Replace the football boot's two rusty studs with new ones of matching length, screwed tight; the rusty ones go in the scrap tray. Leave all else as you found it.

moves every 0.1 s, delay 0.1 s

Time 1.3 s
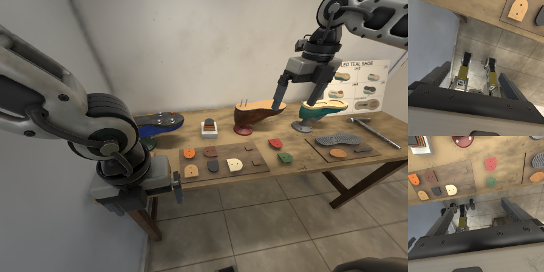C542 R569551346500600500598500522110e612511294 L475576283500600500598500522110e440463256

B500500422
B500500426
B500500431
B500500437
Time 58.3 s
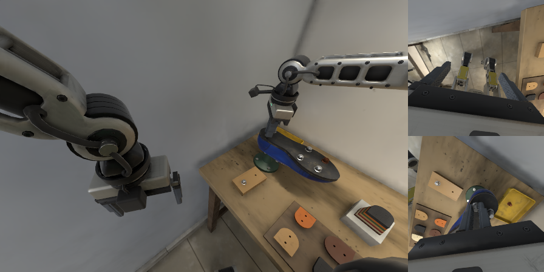C542 R560580348500600500521500598013e609512297 L474576283500600500598500522110e441463257

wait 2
R500500500500500500511
hold
R500500500
hold
R500500500500496500500
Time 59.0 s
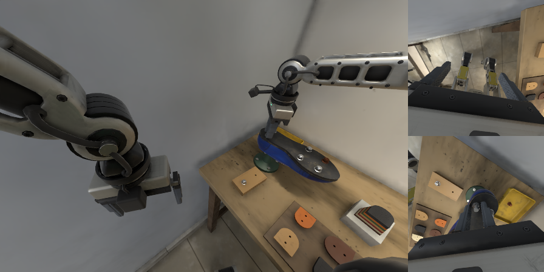C542 R560580348500600500521500598024e609512297 L474576283500600500598500522110e441463257

R500500500500475500500
R500500500500453500500
R500500500499442500500e500501500
R500500500499440500500
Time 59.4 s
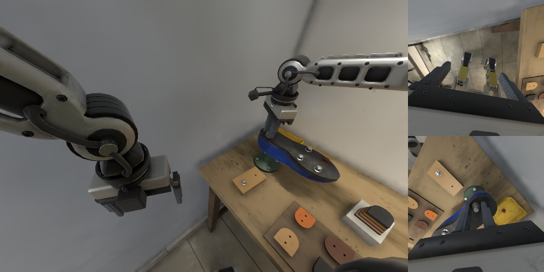C542 R560580348500600500485500599024e609513297 L474576283500600500598500522110e441463257

R500500500500439500500
R500500500500439500500
R500500500500440500500e501499499
R500500500500440500500
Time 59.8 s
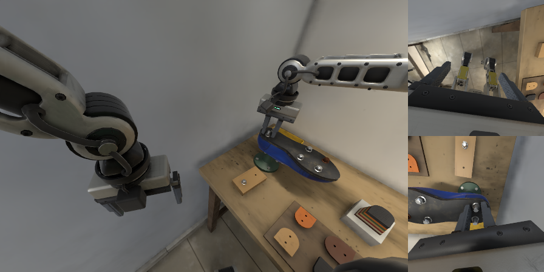C542 R560580348500600500414500550024e609514297 L474576283500600500598500522110e441463257

R500500500500440501500
R500501500500440501500
R501500500500439500500
R500500500500439500500e500500500
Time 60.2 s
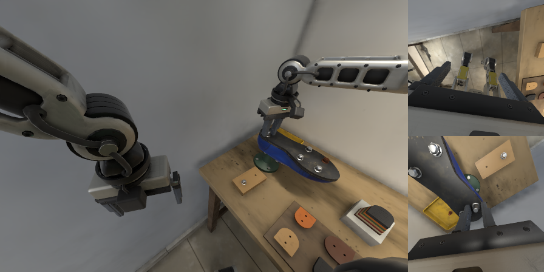C542 R560580348500600500406500465024e610515297 L474576283500600500598500522110e441463257

R500500500500440500500
R500500500500440500500
R500500500500440500500
R500500500500440500500e500500500
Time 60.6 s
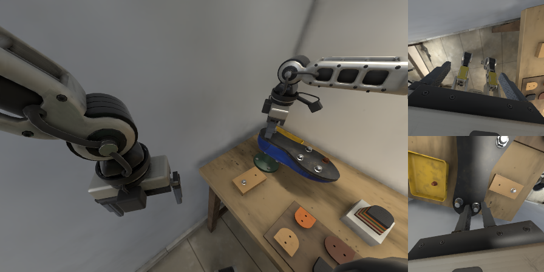C542 R560580348500600500469500405024e610515297 L474576283500600500598500522110e441463257

R500500500499439500500
R500499500499439500500
R500500500500440500500
R500500500500440500500e501500499
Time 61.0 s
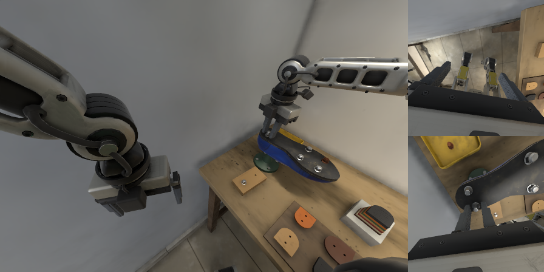C542 R560580348500600500555500416024e610516297 L474576283500600500598500522110e441463257

R500500500500439500500
R500500500500441500500
R500501500499447500500
R500500500499456500476e500500500
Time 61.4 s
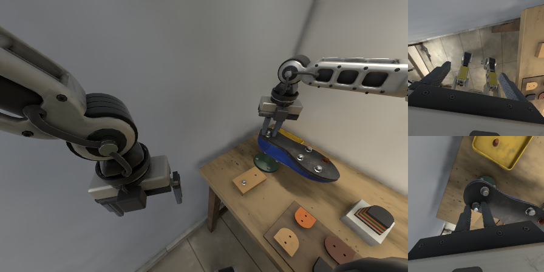C542 R560580348500600501599500490024e610517297 L474576283500600500598500522110e441463257

R499500500500474500500
R499500500500490500500
hold
R500500500500504500500
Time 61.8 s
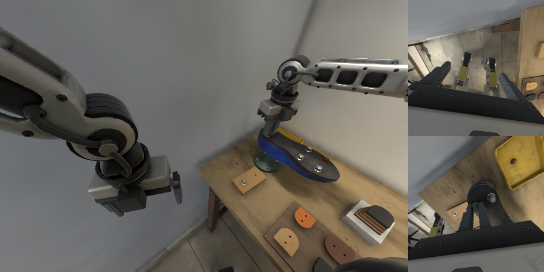C542 R560580348500600500595500532013e610517297 L474576283500600500598500522110e441463257

R500500500500525500500
R500500500500548500500
R500500500501559500500e499496500
R500500500501560500500
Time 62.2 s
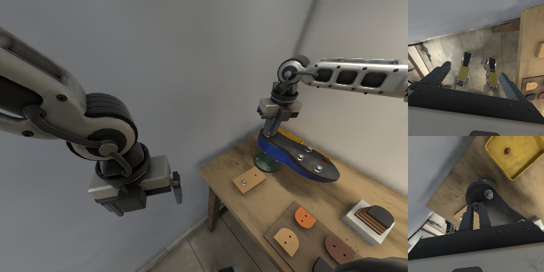C542 R560580348500600500600500496013e610517297 L474576283500600500598500522110e441463257

R500500500500560500500
R500500500500560500500
R500500500500560500500e499498501
R500500500500561500500
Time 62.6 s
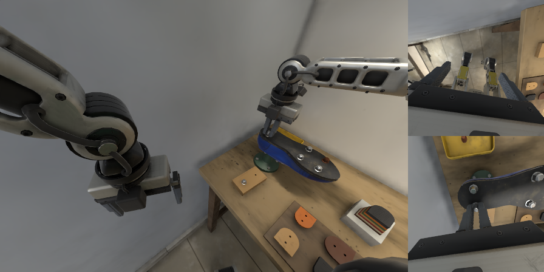C542 R560580348500600500560500420013e610516297 L474576283500600500598500522110e441463257

R500500500500561500500
R500500500500560500500e499496500
R500500500500560499500
R500500500500561499500
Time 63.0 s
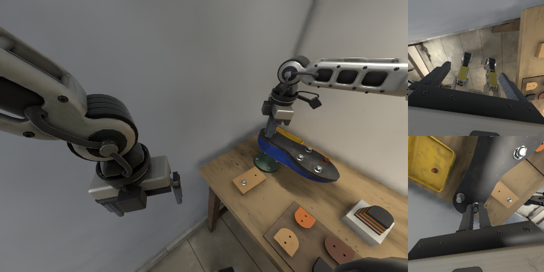C542 R560581348500600500475500403013e610515297 L474576283500600500598500522110e441463258

R500500499500561500500
R500500499500560500500e500497499
R500500499500560500500
R500500499500560500500
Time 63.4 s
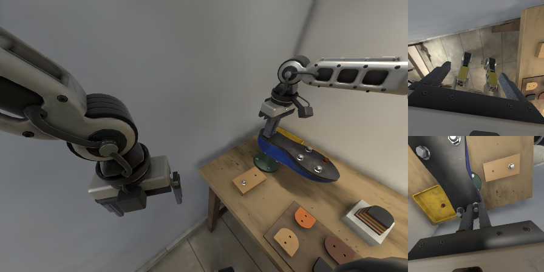C542 R560580348500600500409500458013e610514297 L474576283500600500598500522110e441463257

R500500499500560500500e499496500
R500500499500561499500
R500500499500561499500
R500500499500560500500
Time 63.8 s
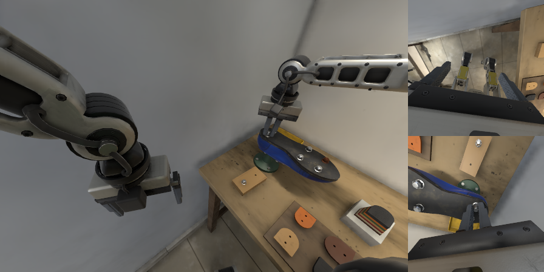C542 R560580348500600500411500545013e609513297 L474576283500600500598500522110e441463257

R500500499500560500500e499496500
R500500500500559500500
R499500500500554500500
R499500500500544500500
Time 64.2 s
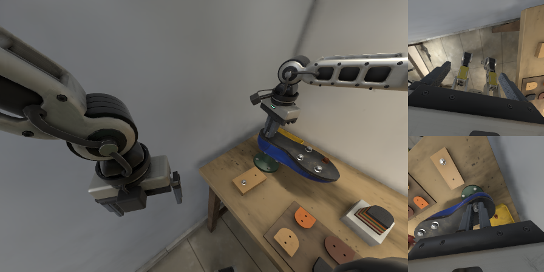C542 R560581348500600500478500598013e609512297 L474576283500600500598500522110e441463257

R499500500500526500500
hold
hold
R500500500500500500500
